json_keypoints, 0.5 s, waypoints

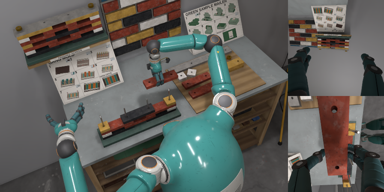R 450 -184 243, 0 0 -100, -95 31 0, 49, tips 0 -33 145, 12 34 146, -12 33 146. L 434 348 460, 88 -41 -24, 42 91 0, 126, tips 0 75 145, 12 -74 147, -12 -74 147. Base. Camera -426 519 1421, 54 -37 -76, -65 -75 -10
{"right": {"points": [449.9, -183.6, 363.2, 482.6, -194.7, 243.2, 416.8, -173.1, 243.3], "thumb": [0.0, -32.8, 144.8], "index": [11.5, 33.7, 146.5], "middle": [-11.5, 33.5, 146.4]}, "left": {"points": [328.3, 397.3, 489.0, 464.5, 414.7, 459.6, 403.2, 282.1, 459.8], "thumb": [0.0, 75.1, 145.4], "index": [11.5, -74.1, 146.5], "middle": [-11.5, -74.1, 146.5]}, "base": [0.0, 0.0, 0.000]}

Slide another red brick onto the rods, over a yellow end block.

{"right": {"points": [404.2, -118.5, 358.6, 430.4, -127.1, 238.6, 378.3, -110.0, 238.6], "thumb": [0.0, 2.7, 131.1], "index": [11.5, 4.7, 137.5], "middle": [-11.5, 4.6, 137.4]}, "left": {"points": [327.8, 396.9, 489.2, 464.1, 414.2, 460.0, 402.7, 281.6, 460.1]}, "base": [0.1, 0.0, 0.000]}
